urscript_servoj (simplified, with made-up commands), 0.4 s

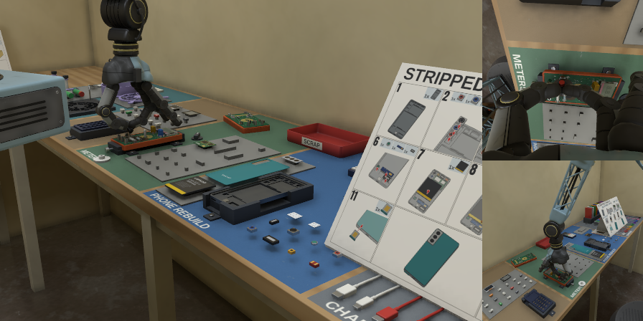R joints -29 40 -12 115 20 28 22, 598 200 49, -5 2 -100, 94 -34 -5, 2, tips 0 -15 158, 30 121 160, 0 11 160, -30 119 162. Torso joints 510. Camera -325 -747 390, 79 53 -32, 55 -83 -2
servoj([-0.5061, 0.7051, -0.2026, 2.0148, 0.3481, 0.4968, 0.3866])
rq_move(251)
set_thumb([0.000, -0.015, 0.158])
set_index([0.030, 0.121, 0.160])
set_middle([0.000, 0.011, 0.160])
set_ring([-0.030, 0.119, 0.162])
set_torso([0.510])

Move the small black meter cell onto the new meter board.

servoj([-0.5086, 0.7022, -0.2053, 2.0131, 0.3460, 0.5038, 0.3895])
rq_move(255)
set_thumb([0.000, -0.005, 0.152])
set_index([0.030, 0.108, 0.169])
set_middle([0.000, -0.003, 0.152])
set_ring([-0.030, 0.107, 0.171])
